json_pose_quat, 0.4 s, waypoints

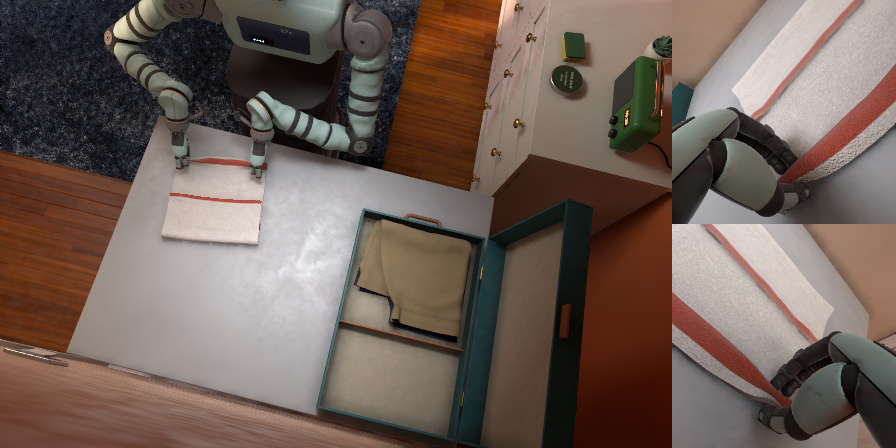R 395 -209 13, 0 0 -100, 99 12 0, 17, tips 13 24 104, 18 53 104, 4 56 104. L 371 0 13, 0 0 -100, -99 -11 0, 17, tips 13 -24 104, 17 -52 104, 4 -54 104. Base. Camera 991 271 1495, -32 -1 -95, -21 98 7
{"right": {"position": [0.395, -0.209, 0.013], "rotation": [0.001, 0.665, 0.747, 0.001], "gripper": 0.017, "thumb": [0.013, 0.024, 0.104], "index": [0.018, 0.053, 0.104], "middle": [0.004, 0.056, 0.104]}, "left": {"position": [0.371, 0.000, 0.013], "rotation": [0.002, -0.746, 0.666, 0.000], "gripper": 0.017, "thumb": [0.013, -0.024, 0.104], "index": [0.017, -0.052, 0.104], "middle": [0.004, -0.054, 0.104]}, "base": [0.000, 0.000, 0.000]}

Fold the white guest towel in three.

{"right": {"position": [0.395, -0.210, 0.011], "rotation": [-0.001, 0.665, 0.747, -0.001], "gripper": 0.031, "thumb": [0.013, 0.019, 0.105], "index": [0.018, 0.063, 0.105], "middle": [0.004, 0.062, 0.106]}, "left": {"position": [0.371, 0.001, 0.010], "rotation": [0.000, -0.746, 0.666, 0.002], "gripper": 0.031, "thumb": [0.013, -0.019, 0.104], "index": [0.018, -0.063, 0.106], "middle": [0.003, -0.063, 0.106]}}
